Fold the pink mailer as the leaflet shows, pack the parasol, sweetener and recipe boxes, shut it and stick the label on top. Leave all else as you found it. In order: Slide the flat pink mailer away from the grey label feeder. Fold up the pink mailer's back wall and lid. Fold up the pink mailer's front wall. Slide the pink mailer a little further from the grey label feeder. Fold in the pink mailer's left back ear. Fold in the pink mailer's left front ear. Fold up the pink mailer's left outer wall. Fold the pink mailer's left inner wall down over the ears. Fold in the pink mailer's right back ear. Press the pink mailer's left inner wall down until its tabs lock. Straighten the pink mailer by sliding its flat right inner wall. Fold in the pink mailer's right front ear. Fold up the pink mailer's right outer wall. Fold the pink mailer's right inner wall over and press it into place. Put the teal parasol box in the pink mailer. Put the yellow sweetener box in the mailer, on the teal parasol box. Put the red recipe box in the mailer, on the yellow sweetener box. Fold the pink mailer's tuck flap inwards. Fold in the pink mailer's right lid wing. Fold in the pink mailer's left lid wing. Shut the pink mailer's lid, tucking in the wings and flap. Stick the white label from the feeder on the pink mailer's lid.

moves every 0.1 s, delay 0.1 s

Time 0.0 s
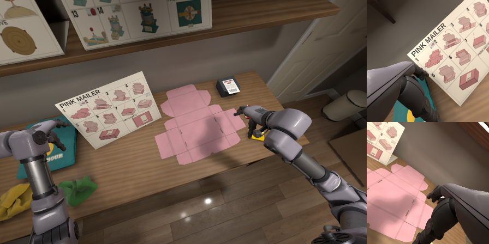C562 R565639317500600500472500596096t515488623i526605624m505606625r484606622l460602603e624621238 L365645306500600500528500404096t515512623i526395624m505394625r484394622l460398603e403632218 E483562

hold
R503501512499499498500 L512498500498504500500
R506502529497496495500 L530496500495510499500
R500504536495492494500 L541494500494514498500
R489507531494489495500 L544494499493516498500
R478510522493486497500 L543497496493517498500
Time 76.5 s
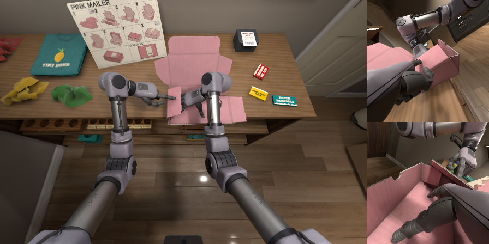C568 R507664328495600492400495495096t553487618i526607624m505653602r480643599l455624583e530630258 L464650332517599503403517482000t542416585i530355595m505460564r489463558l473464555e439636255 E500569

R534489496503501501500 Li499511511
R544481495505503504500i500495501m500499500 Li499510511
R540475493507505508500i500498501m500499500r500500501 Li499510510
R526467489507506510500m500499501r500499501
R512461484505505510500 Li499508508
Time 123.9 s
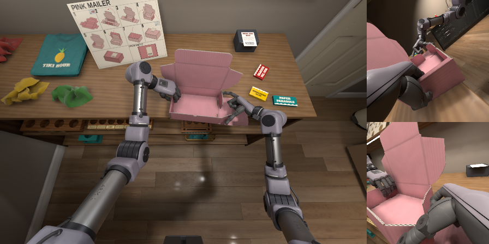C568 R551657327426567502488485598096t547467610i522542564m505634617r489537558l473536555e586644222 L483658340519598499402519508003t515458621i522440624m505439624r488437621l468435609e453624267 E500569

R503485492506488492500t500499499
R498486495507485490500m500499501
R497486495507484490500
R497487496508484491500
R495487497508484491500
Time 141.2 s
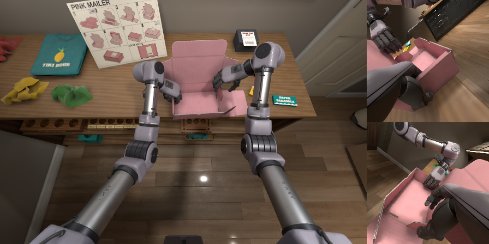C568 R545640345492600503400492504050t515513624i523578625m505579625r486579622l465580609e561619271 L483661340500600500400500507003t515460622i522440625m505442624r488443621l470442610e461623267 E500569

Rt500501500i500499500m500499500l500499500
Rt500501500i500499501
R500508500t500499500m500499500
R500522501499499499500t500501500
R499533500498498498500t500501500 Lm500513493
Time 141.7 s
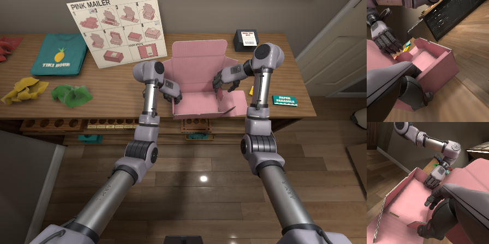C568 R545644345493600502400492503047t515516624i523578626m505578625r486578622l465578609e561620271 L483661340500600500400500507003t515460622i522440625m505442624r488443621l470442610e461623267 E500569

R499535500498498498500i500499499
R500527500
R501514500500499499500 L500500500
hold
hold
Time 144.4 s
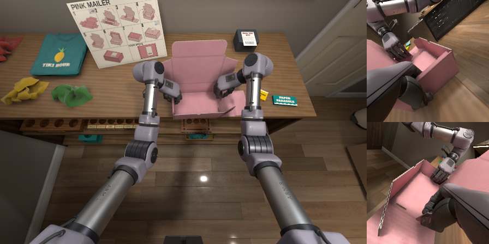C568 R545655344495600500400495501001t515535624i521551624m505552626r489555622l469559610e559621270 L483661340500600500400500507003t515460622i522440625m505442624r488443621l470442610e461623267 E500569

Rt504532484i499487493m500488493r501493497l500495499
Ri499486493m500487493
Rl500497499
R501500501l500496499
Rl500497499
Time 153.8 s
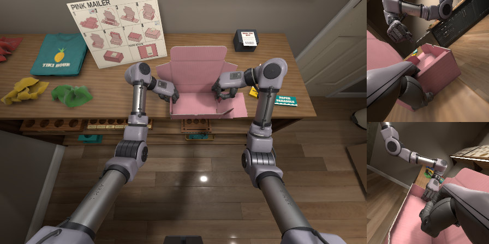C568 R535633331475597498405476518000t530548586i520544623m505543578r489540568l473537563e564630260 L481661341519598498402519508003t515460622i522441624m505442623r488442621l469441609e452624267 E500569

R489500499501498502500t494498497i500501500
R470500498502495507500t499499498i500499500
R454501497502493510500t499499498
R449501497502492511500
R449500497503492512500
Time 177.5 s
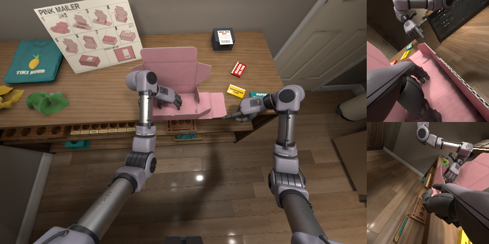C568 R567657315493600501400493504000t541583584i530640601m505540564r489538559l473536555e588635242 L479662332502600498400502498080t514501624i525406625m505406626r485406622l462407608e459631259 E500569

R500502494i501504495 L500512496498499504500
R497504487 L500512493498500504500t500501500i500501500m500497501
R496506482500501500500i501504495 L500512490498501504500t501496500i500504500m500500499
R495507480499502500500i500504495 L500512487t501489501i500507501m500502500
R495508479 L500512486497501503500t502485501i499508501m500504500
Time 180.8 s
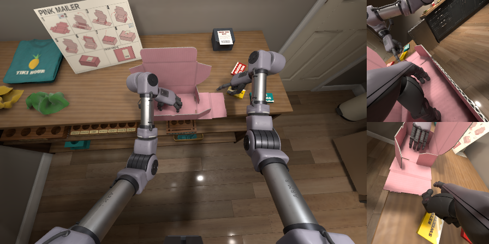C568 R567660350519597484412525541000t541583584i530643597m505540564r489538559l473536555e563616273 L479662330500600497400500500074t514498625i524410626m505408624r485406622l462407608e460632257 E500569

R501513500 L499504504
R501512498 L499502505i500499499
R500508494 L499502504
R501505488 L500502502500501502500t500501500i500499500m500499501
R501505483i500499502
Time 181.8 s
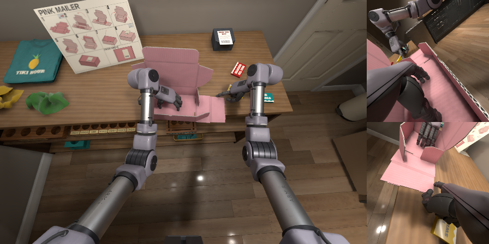C568 R568665343519597486412523542000t541583584i530644596m505540564r489538559l473536555e564625266 L479662332499600497400499505079t514500625i525406626m505406625r485406622l462407608e460629260 E500569

Ri499493508 L500505498
L500508498
Ri499495505 L500510498m500498501
R500503495i500499500 L499511498
R501494496i500502497 L499511498
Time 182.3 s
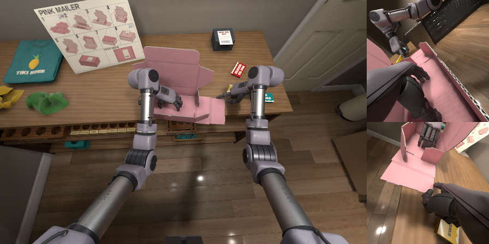C568 R568665341518597486412522543000t541583584i530643597m505540564r489538559l473536555e565627263 L479662332500600498400500507079t515500625i525406626m505406624r485406622l462407608e459629260 E500569

R501482497i500501498 Lt500500499m500497502
R500472500
R500471501i500500501 Lm500497503
R500480501
Ri500499501 Li500500499
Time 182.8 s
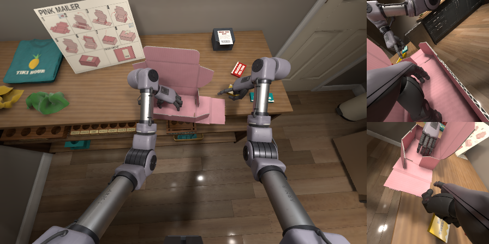C568 R568654341520597485412524541000t541583584i530645596m505540564r489538559l473536555e565624266 L479662332501600498400501507080t515501624i525406626m505406624r485406622l462407608e459629260 E500569

Ri500499500
Ri500499500 Lm500496503
R501500499
hold
R501500500 Lt500500501i500500501m500496503
R501499501
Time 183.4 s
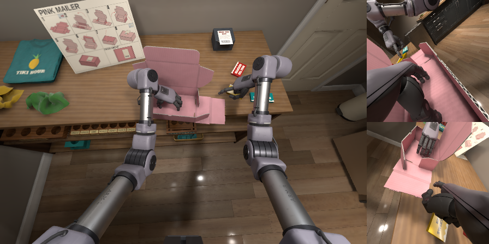C568 R568654341520597485412524541000t541583584i530643597m505540564r489538559l473536555e565624267 L479662332501600498400501507080t515501624i525406625m505406625r485406622l462407608e459629260 E500569

hold
Lm500495503
hold
hold
R479499494
R461498488501499501500
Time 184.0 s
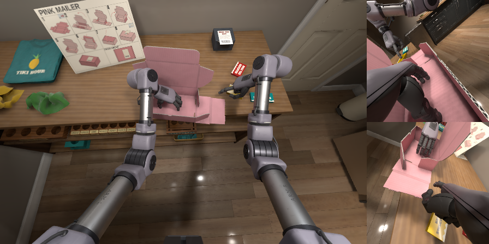C568 R567653341520597485412525541000t541583584i530643597m505540564r489538559l473536555e564624267 L479662332501600498400502507079t515501625i525406626m505407626r485406622l462407608e459629260 E500569

R464502483503495506500 Lm500493502
R483506481504491510500
R500508481505489512500 Lm500496501
R508509482506489512500 Lt500500499
R511511478506489513500
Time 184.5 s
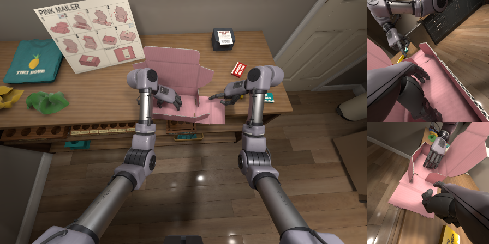C568 R555655333508599494405509531000t541583584i530643597m505540564r489538559l473536555e561632259 L479662332502600498400502507080t515501625i525406626m505406626r485406622l462407608e459629260 E500569

R512511472506489513500
R511510461504493509500 Lt500499500
R509509451502496505500
R505510446
R501510448
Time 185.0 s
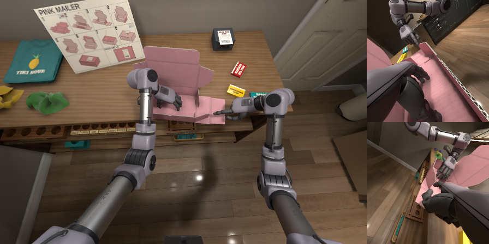C568 R559660315494600502402493518000t541583584i530643597m505540564r489538559l473536555e579640240 L479662332501600498400501507081t515501624i525406626m505405625r485406622l462407608e459629260 E500569

R490510461 Lt500498500
R480508480 Lt500498501
R477503511
R482497535
R487495538
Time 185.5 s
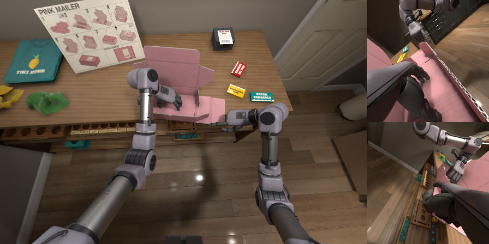C568 R551663307493600502402493518000t541583584i530643597m505540564r489538559l473536555e578645227 L479662332501600498400501506080t515500625i525406626m505405625r485406622l462407608e459629261 E500569

R488496529
R485498523 Lt500499500
R480498523i500500501
R473499519i500498503 Lm500495503
R469499512
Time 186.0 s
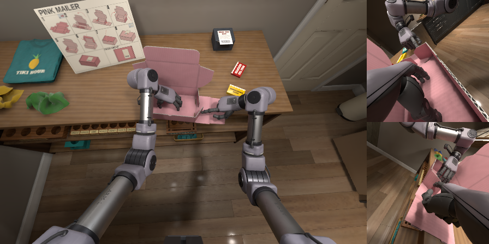C568 R542662322493600501402493518000t541583584i530642598m505540564r489538559l473536555e563642244 L479662332501600498400501507080t515501625i525406626m505406625r485406622l462407608e459629260 E500569

R468501501i500501500
R468501493i500503496
R470502484i501506493 Lm500494502
R475502481i501507491
R486502485i501506492
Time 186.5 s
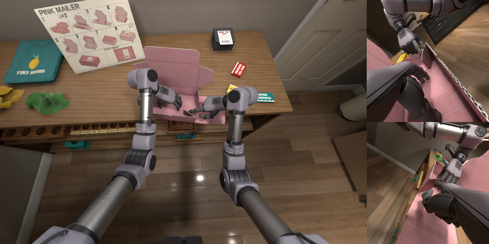C568 R525662319493600502402493518000t541583584i531646594m505540564r489538559l473536555e542642243 L479662332501600498400501507079t515500625i525406626m505406625r485406622l462407608e459629260 E500569

Ri500504494
Ri500503494 Lt500501500
R503500501
R511499508
R522499516i500503496
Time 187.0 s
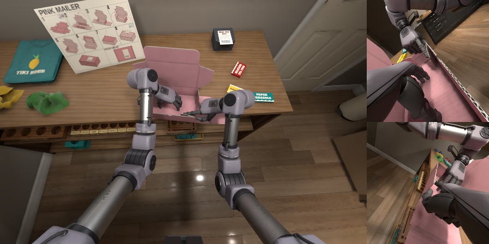C568 R524662318493600501402493518000t541583584i531648590m505540564r489538559l473536555e541643242 L479662332501600498400501507079t515500625i525406626m505405625r485406622l462407608e459629260 E500569

R531499516i500503495 Lt501501499
R535499510i500501499
R536500501i499495507
R534500494i499494509 Lt500501500
R522501493i500497504
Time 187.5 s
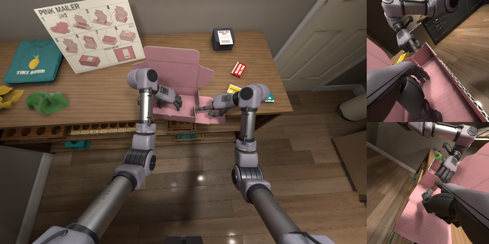C568 R540662323493600501402493518000t541583584i531647593m505540564r489538559l473536555e557641247 L479662332502600498400502507080t516501624i525406626m505406625r485406622l462407608e459629260 E500569

hold
R501501499
Lm500494501
hold
Lt499499501
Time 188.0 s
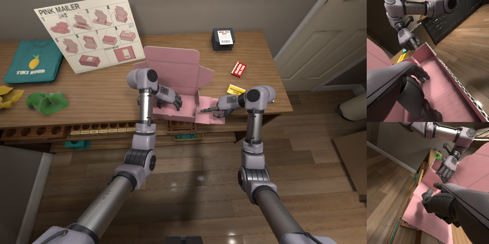C568 R544662322493600502402493518000t541583584i530644597m505540564r489538559l473536555e563641245 L479662332501600498400501507081t516501624i525406626m505405625r485406622l462407608e459629260 E500569

R500504489501504503500 Lm500494502
R500508475503509507500
R500511464504513510500
R499512462505514512500
R497511465505513512500
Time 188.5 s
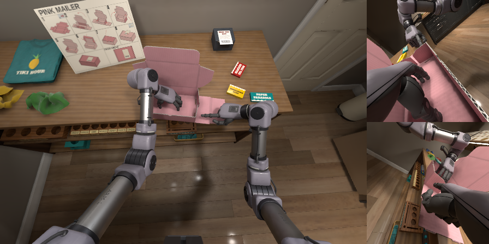C568 R543665313484598508407482531000t541583584i530644597m505540564r489538559l473536555e568646232 L479662332501600498400501506080t516501625i525406626m505405625r485406622l462407608e459629260 E500569

R496512464504513512500 Lt498499499
R495512465504513512500
R495512466505514512500
R497515473506514510500 Lm500495503
R499520481506514509500
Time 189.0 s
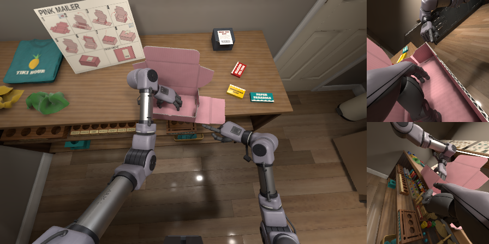C568 R540670296467592522423461550000t541583584i530644597m505540564r489538559l473536555e578648198 L479662332501600498400501506080t514501624i525406626m505405625r485406622l462407608e459629260 E500569

R500526487506515508500
R501529491506516507500 Lt501500500
R502529498506515506500
R503529506506513506500
R504520520504509504500
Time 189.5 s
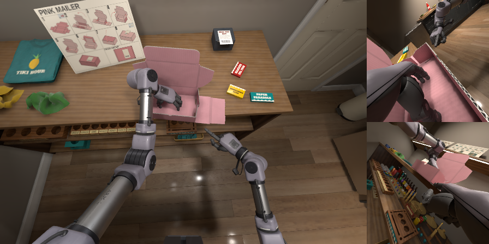C568 R540683293464584541444445562000t541583584i530644597m505540564r489538559l473536555e573646180 L479662332502600498400502507080t515500624i525406626m505405625r485406622l462407608e459629260 E500569

R505509533
R504491530500498500500
R504477517499494499500
R503469506499490498500i501504495 L501512497m500495502
R502465506498486497500i501504495
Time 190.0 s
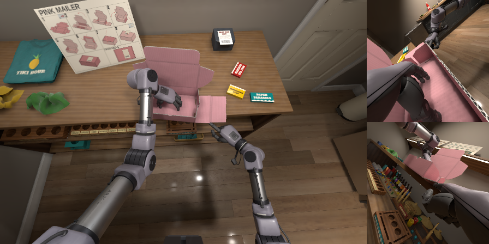C568 R541681304462583542445443561000t541583584i530642599m505540564r489538559l473536555e573649189 L479662332502600498400502507080t515500624i525406626m505405626r485406622l462407608e459629260 E500569

R503463509496484496500i501504495
R505462511496484496500
R504463512496485495500i501504495
R501463513496486495500 Lm500494501
R496464513497488495500i501504495
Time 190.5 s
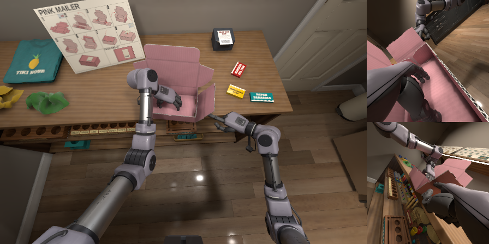C568 R542661310460589524424454545000t541583584i531645595m505540564r489538559l473536555e584646211 L479662332502600498400502507079t515500624i525406626m505406625r485406622l462407608e459629260 E500569

R492466513497488496500i500504494
R485473513497490496500i500504494 Lt500500501
R479482513497491495500
R474489512497493493500i500504494
R474494510496494489500i500503495 Lt501500500
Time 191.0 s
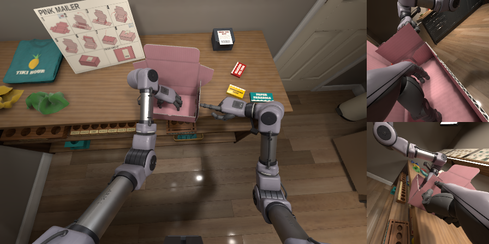C568 R535649316464592514414461534000t541583584i531648590m505540564r489538559l473536555e576646228 L479662332501600498400501507079t515500625i525406626m505406625r485406622l462407608e459629260 E500569

R477499507495495486500i500502497 Lt501501500m500494502
R481503506495495484500i500499501
R485508503494497483500i500498503
R489511501495499483500i499494508
R494510499497500488500i499491512 Lm500493503
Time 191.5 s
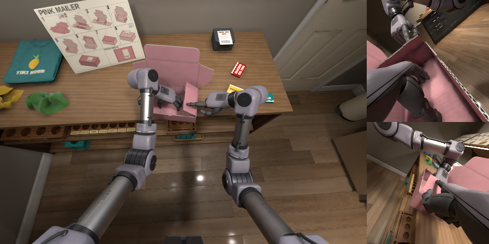C568 R526650320487599504405486528000t541583584i531650588m505540564r489538559l473536555e548643243 L479662332501600498400501507079t515500625i525406626m505406625r485406622l462407608e459629260 E500569

R499506499498500493500i499491512
R506501498500501501500i499490512
R510495496503502509500i499490511 Lt500501499
R517495495504503513500
R522497494504504514500i500496504 Lt500501499m500495502
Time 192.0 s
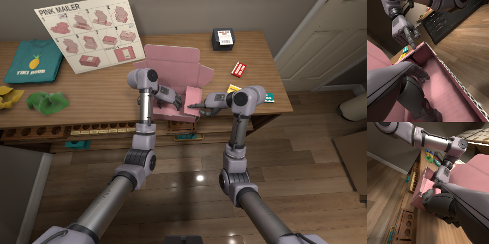C568 R527650319486599505406485530000t541583584i530639602m505540564r489538559l473536555e545642243 L479662332501600498400502507080t515501624i525406626m505405626r485406622l462407608e459629260 E500569

R526501494504504513500i500502497
R529503493504503512500i501504495 Lt500500501
R531506494503502510500i501505494
R533509495502501508500i501507491
R533511496502500507500i501507491 Lt500499500
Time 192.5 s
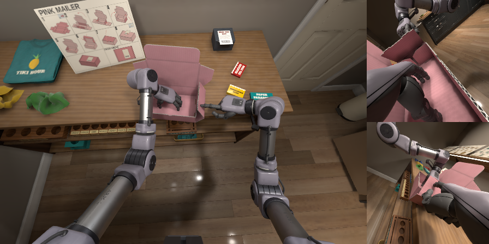C568 R540650317467594513412465532000t541583584i530643597m505540564r489538559l473536555e574645232 L479662333502600498400502507081t515501625i525406626m505406626r485406622l462407608e459629260 E500569

R532511496502500506500i500503496
R524508496i500497504 Lm500494501
R511503498501501502500i499495506
R502501499i500496505 Lt499498500
R500501498500500500500
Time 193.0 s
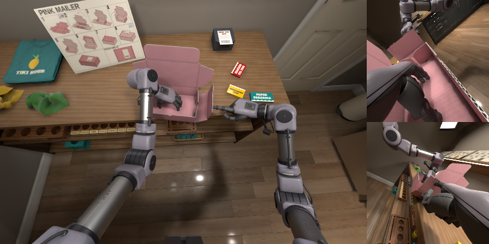C568 R550654316460591515415457532000t541583584i530644595m505540564r489538559l473536555e592640226 L479662332501600498400501507081t515501624i525406626m505405625r485406622l462407608e459629260 E500569

R501500499
R501498503500498500500
R502495508500495502500 Lm500495502
R503493512500493502500
R504492513500493502500
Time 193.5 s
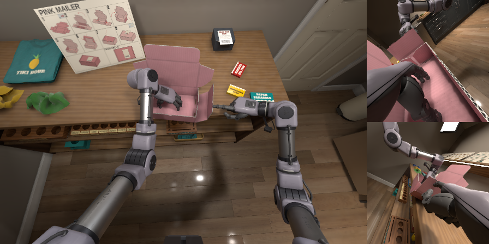C568 R551652319458590513415456528000t541583584i530643597m505540564r489538559l473536555e592639229 L479662332501600498400501506080t515501624i525406626m505405625r485406622l462407608e459629260 E500569

R503492513501494502500
R504493513501494502500
R503493513500493502500
R504492513500493502500 Lm500496503
R503492512500494502500
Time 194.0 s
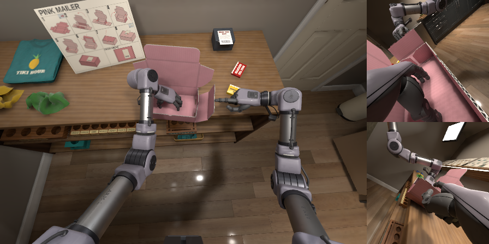C568 R552648326453588509414453517000t541583584i530643597m505540564r489538559l473536555e590635241 L479662332501600498400501506080t515501624i525406626m505405625r485406622l462407608e459629260 E500569

R503493512501494502500
R502495509500495502500 Lt500498500
hold
Lm500495502
Lt500499500
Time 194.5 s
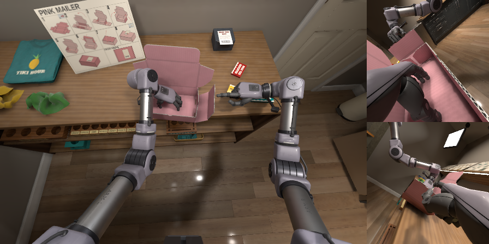C568 R552645330450586505414450510000t541583584i530643597m505540564r489538559l473536555e587630250 L479662332501600498400502507079t515500624i525406626m505406625r485406622l462407608e459629260 E500569

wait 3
R501501499
hold
R501501499 Lt501500500
hold
hold
Ri500500501
Rt503492511i499494508m500499507r500499502
Rt504466532i498486515m500503531r501496516l501497508
Rt485426540i497470523m500527553r500516551l500501533 Lt501501501
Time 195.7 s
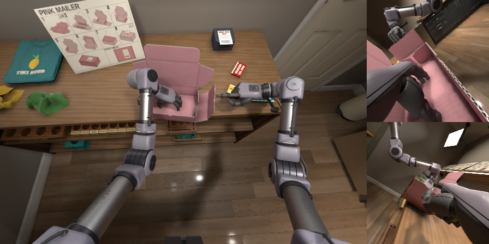C568 R553646330450586505414450510000t542582587i530642599m505540566r489537559l473536555e587630250 L479662333501600498400502507079t515500624i525406626m505406625r485406622l462407608e459629260 E500569

Rt478423527i497471519m500559550r497549560l495529552
Rt476445508i498479511m500554528r495566541l487564539
Rt487470497m500533506r496547512l487562513
Rt490485497m500518500r498520500l493532497 Lt500501499
Rr499512498l498510495 Lm500494501
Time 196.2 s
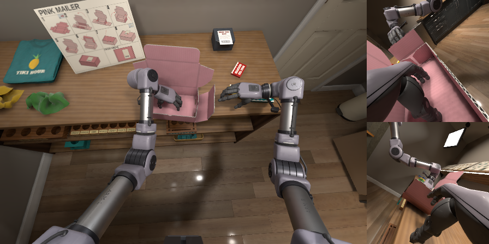C568 R553646330450586505414450510091t521496625i526606624m505596626r485594623l463590609e587630250 L479662333501600498400501507079t515500625i525406626m505406625r485406622l462407608e459629260 E500569

Rm500506500l499506497
Rt499501500i499495501m500500499r500502499l500501500
R492500500t500505501i499492501m500495499r500496500l500499501
R481499502t500508501i499492501m500495500r500495500
R474499502t500508501i499494500m500494500r500495500l501497501 Lm500494502
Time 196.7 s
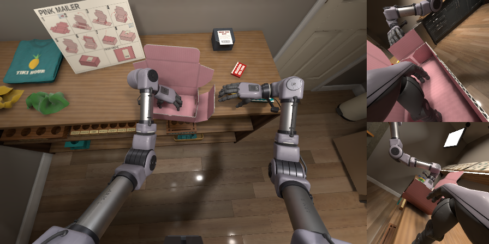C568 R551646331450587505414450510096t515490624i525600625m505604625r484603622l461599605e586630250 L479662332501600498400501507080t515501624i525406626m505406625r485406622l462407608e459629260 E500569

R474498502t500506500i500495500m500494500r500495500l501496502
R476499501t500505500i500495500m500495500r500495500l501496502
R475498502t499505500i500495500m500494500r500495500l501496502
R476497502500500498500t499506500i500495500m500495500r500495500l501496502 Lm500494503
R477495501500500496500t500506500i500495500m500495500r500495500l501496501
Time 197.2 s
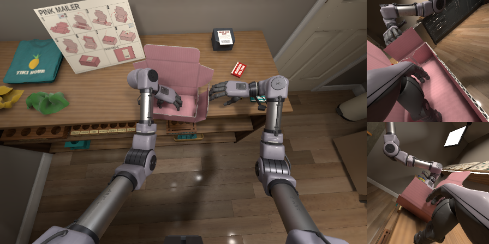C568 R536644332450587505414450510075t515502624i524590625m505594625r485594622l463592608e573634253 L479662333501600498400501507080t515501624i525406626m505406625r485406622l462407608e459629260 E500569

R477495501500500495500t500505500i500495500m500495500r500495500l501496501 Lt501501500
R477495501500500495500t500505500i500495500m500495500r500495500l501496500
R477495502499500494500t500505500i500495500m500495500r500495500l500498499 Lt500500501
R479497501499500492500t500504500i500495500m500495500r500495500l500500499 Lt500499500
R480498501499500490500t500504500i500495500m500495500r500495500
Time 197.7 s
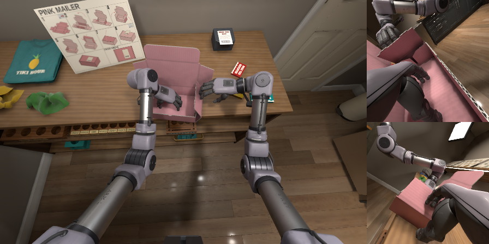C568 R525642334459591505410459510059t515510624i524582625m505585625r486586622l464583610e559634257 L479662333501600498400501507080t515501625i525406626m505406625r485406622l462407608e459629260 E500569

R480499501499500490500t500504500i500495500m500495500r500495500l500498499
R482502501499500490500t500504500i500495500m500495500r500495500l501496500
R486507500499500490500t500504500i500495500m500496500r500495500l501496500 Lt499500500
R489510500499500490500t500504500i500495500m500496500r500495500l501495500
R490511500499500490500t500504500i500496500m500496500r500495500l501496500
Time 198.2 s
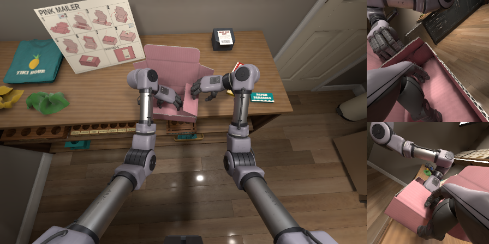C568 R516643335475597503404475511045t515515624i523574625m505577625r486578622l465579610e544631260 L479662333501600498400502507080t515501624i525406626m505405625r485406622l462407608e459629260 E500569

R492512500499500491500t500504500i500496500m500496500r500495500l501496500
R495513500499500493500t500504500i500496500m500496500r500495500l501495500
R497515499499500493500t500504500i500497500m500496500r500495500
R497517498499500493500t500504500i500497501m500496501r500495500l501496500
R497517498499500494500t500504500i500502501m500496501r500495500l501495500
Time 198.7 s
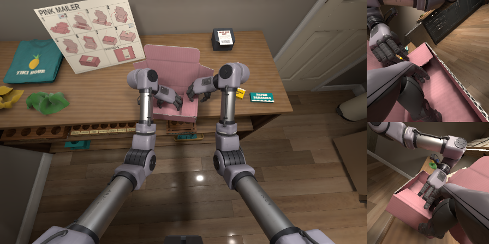C568 R513649335488599501401488511033t515521624i522568625m505571625r487570622l467572609e536630260 L479662332501600498400502507080t515501624i525406626m505405625r485406622l462407608e459629260 E500569

R498516498500500494500t500504500i500502500m500501500r500495500l501495500 Lt500499501
R499515498500500494500t500504500r500495500l501495500
R498514498499500495500t500505500r500500499l501495500
R500512499499500496500t500505500r500501500l501495500
R502510499t500508498i500496499m500498499r500499500l500501500
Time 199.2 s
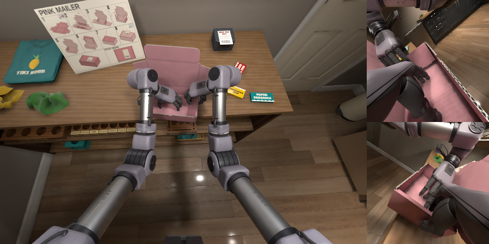C568 R512654335497600501401497511030t515526625i523570625m505571625r488566621l468565609e532629259 L479662333501600498400501507080t515500625i525406626m505405625r485406622l462407608e459629260 E500569

R503508498500500498500r500499500
R503508498t501509497i500495499m500497499l500502500 Lt500500499
R502507498t501508498i500496500m500497500r500498500
R503505498t501508498i500496500
R503504498t501508498r500497499
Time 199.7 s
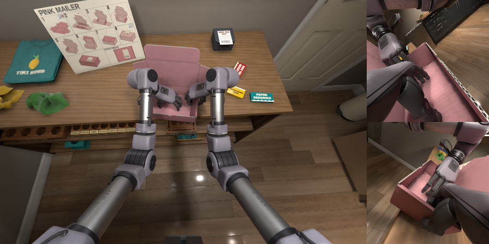C568 R513657335500600501401500511021t515531623i522566624m505568624r488566621l468565609e531629259 L479662333501600498400501507080t515501624i525406626m505406625r485406622l462407608e459629260 E500569

R504505498t501509498i500494499m500498500r500496499 Lm500494501
R505504498t501510497m500497499l500499500 Lm500495501
R506504498t501511497i499492498m500496499
R506505498t501512497i499491498
Rt501512497m500495499
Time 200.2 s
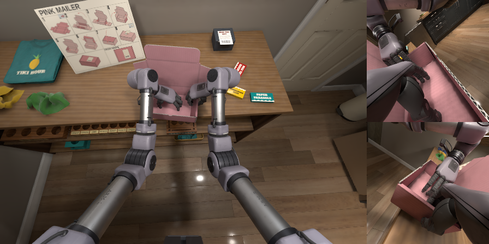C568 R513657335499600501401499511020t515533623i522567625m505568625r488566621l468564609e532629259 L479662333501600498400501507079t515500624i525406626m505405625r485406622l462407608e459629260 E500569

Rt501513496i499490497r500495498 Lt500502500
hold
R506505498t502514495i499488497m500494498 Lm500497502
R507505497500501504500t502515495
R509505497500501510500t502516495i499487497m500493498
R511506497501500514500t502517494i499486496m500493497 Lm500497503
R511506497501500516500t502517494i499485495m500492497l500498500
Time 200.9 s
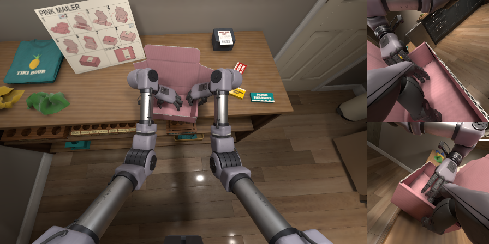C568 R514657335492600501401492511018t515535623i522568625m505568625r487567621l468564610e536631258 L479662332501600498400501507080t515500624i525406626m505404625r485406622l462407608e459629260 E500569

R511506497501501516500 Lt500502501m500498503
R511506497501501516500t502517494i499483495m500491497r501493498l501496499 Lt500501500
R509501497501501512500t502517494i499483495m500490496l501495499 Lt500499500
R508495497500501507500
R505493498t503516494i499484495m500492497r500493498 Lm500499502
